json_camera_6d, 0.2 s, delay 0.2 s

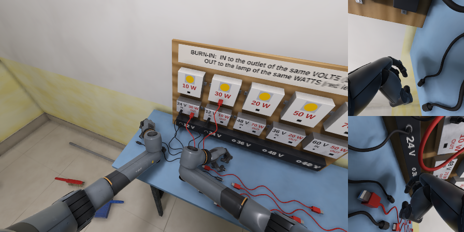R 242 228 721, 64 72 29, 60 -69 40, 12, tips 18 27 107, 26 66 109, 6 44 75, -13 40 67. L -174 82 859, -63 27 73, -24 82 -52, 12, tips 17 -26 108, 26 -66 109, 6 -43 75, -13 -40 67. Base. Camera 725, 0 -70 -72
{"right": {"position": [0.242, 0.228, 0.721], "rotation": [-0.485, 0.083, 0.871, 0.600, -0.692, 0.400], "gripper": 0.012, "thumb": [0.018, 0.027, 0.107], "index": [0.026, 0.066, 0.109], "middle": [0.006, 0.044, 0.075], "ring": [-0.013, 0.040, 0.067]}, "left": {"position": [-0.174, 0.082, 0.859], "rotation": [0.736, 0.502, 0.455, -0.241, 0.821, -0.517], "gripper": 0.012, "thumb": [0.017, -0.026, 0.108], "index": [0.026, -0.066, 0.109], "middle": [0.006, -0.043, 0.075], "ring": [-0.013, -0.040, 0.067]}, "base": [0.000, 0.000, 0.000]}

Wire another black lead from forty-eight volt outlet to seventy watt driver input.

{"right": {"position": [0.242, 0.235, 0.729], "rotation": [-0.491, 0.072, 0.868, 0.600, -0.695, 0.397], "gripper": 0.012, "thumb": [0.018, 0.027, 0.107], "index": [0.026, 0.065, 0.109], "middle": [0.006, 0.044, 0.075], "ring": [-0.013, 0.040, 0.067]}, "left": {"position": [-0.174, 0.092, 0.867], "rotation": [0.736, 0.502, 0.455, -0.241, 0.821, -0.517], "gripper": 0.012, "thumb": [0.017, -0.026, 0.108], "index": [0.026, -0.066, 0.109], "middle": [0.006, -0.043, 0.074], "ring": [-0.013, -0.040, 0.067]}, "base": [0.000, 0.000, 0.000]}
